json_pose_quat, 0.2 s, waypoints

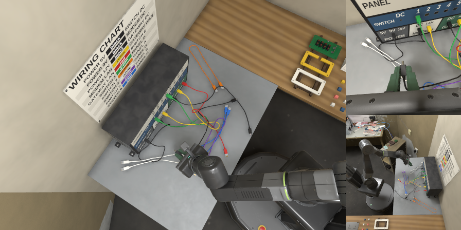R 526 326 933, 56 7 -83, 13 -99 0, 12. Base. Camera 436 434 1878, 23 -20 -95, -68 -73 -1
{"arm": {"position": [0.526, 0.326, 0.933], "rotation": [0.017, -0.954, -0.064, -0.294], "gripper": 0.012}, "base": [0.000, 0.000, 0.000]}

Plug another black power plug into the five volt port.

{"arm": {"position": [0.561, 0.360, 0.899], "rotation": [0.027, -0.953, -0.097, -0.287], "gripper": 0.000}}
